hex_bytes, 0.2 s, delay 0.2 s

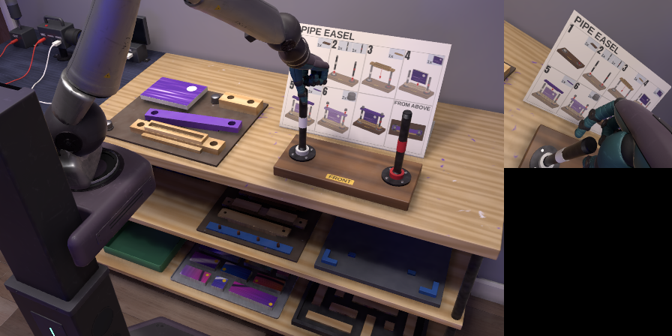R 97 632 1061, 0 100 0, 59 0 81, 7, tips 1 31 125, 30 61 126, 6 45 69, -10 42 62, -22 40 56. Base. Camera 847, -3 63 78, 100 4 0

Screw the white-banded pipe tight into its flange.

800800800800800800FFF84A82B7FB7E37C37E7800800800800800800800800800800800800
